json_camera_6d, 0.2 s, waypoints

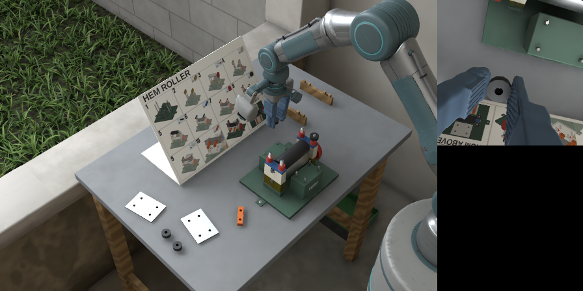R 163 -71 1556, 2 69 72, -75 49 -45, 24. Base. Camera 1189, -3 -70 -72
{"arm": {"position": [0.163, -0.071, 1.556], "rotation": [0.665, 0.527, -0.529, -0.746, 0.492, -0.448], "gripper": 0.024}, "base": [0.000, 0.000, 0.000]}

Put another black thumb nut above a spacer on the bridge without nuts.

{"arm": {"position": [0.164, -0.061, 1.493], "rotation": [0.784, 0.427, -0.450, -0.619, 0.575, -0.535], "gripper": 0.000}, "base": [0.000, 0.000, 0.000]}
